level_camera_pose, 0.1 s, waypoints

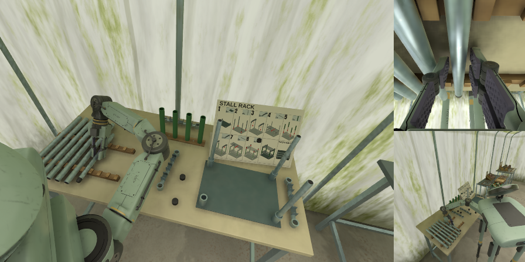R -409 751 574, -11 85 -52, 98 0 -20, 29. Base. Camera 781, 6 70 72, 100 -9 0
R398688393489585448598500480029 B500500500

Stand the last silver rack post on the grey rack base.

R397688394489585449598500479001 B500499501
